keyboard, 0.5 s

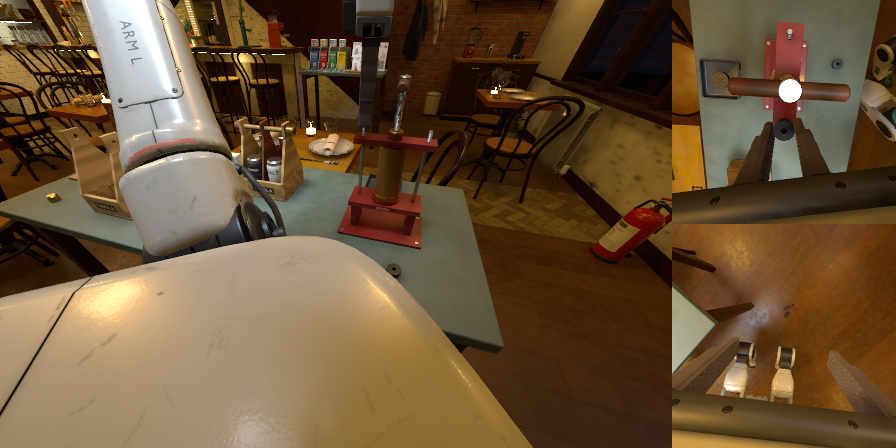R 368 132 -33, 0 100 0, 34 0 -94, 128. L 55 119 458, 0 100 -1, -8 -1 -100, 28. Base. Head 70 40. Camera 376, 0 64 77, 100 0 0

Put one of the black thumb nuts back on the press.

L> f14 q16 x28
